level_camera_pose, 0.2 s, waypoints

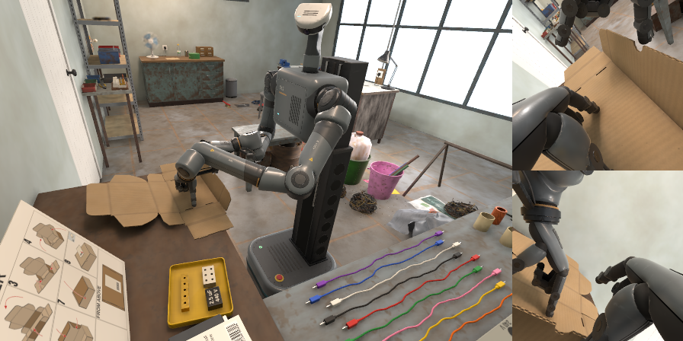R -187 522 954, -59 79 -15, -77 -61 -20, 69, tips 17 -11 122, 29 105 124, 6 44 75, -13 40 67. L -235 600 838, -1 100 0, 50 1 -87, 70, tips 17 13 122, 29 -104 124, 6 -44 75, -13 -40 67. Base. Camera 614, 2 49 87, 100 -4 0
R453630488441579485423439480069t500500500i500500500m500500500r500500500 L441650459499600500550501413070t500500500i500500500m500500500r500500500 B500500500

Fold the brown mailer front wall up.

R454632488441579484424438479069t500499500m500500501 L442653459500600500549500413074t500502498i500496499m500500501 B500500501
